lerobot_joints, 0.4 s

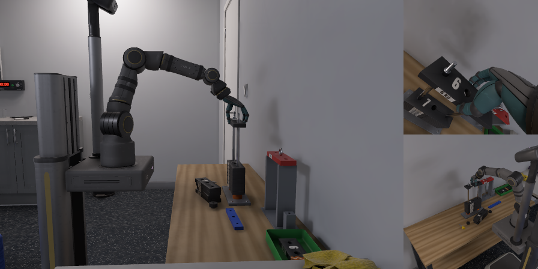R joints -66 16 -58 99 5 36 15, 536 109 329, 1 0 -100, 100 -8 1, 43, tips 13 12 104, 20 67 105, 5 70 106. Torso joints 528. Base. Camera 351 -1188 438, 3 99 -13, 100 -3 0
{"j1.pos": -66.2, "j2.pos": 16.0, "j3.pos": -58.4, "j4.pos": 99.0, "j5.pos": 5.0, "j6.pos": 36.2, "j7.pos": 14.8, "grip.pos": 54, "thumb_x.pos": 13.0, "thumb_y.pos": 12.4, "thumb_z.pos": 104.5, "index_x.pos": 20.4, "index_y.pos": 66.5, "index_z.pos": 105.4, "middle_x.pos": 4.9, "middle_y.pos": 70.1, "middle_z.pos": 105.6, "t1.pos": 528.0, "forward.pos": 0.0, "left.pos": 0.0, "turn_left.pos": 0.0}

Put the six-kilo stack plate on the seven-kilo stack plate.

{"j1.pos": -61.9, "j2.pos": 19.8, "j3.pos": -53.5, "j4.pos": 105.6, "j5.pos": 9.4, "j6.pos": 26.3, "j7.pos": 12.6, "grip.pos": 35, "thumb_x.pos": 16.4, "thumb_y.pos": 56.3, "thumb_z.pos": 86.5, "index_x.pos": 18.7, "index_y.pos": 44.6, "index_z.pos": 100.4, "middle_x.pos": 4.2, "middle_y.pos": 43.9, "middle_z.pos": 97.1, "t1.pos": 528.2, "forward.pos": 0.0, "left.pos": 0.1, "turn_left.pos": 0.0}
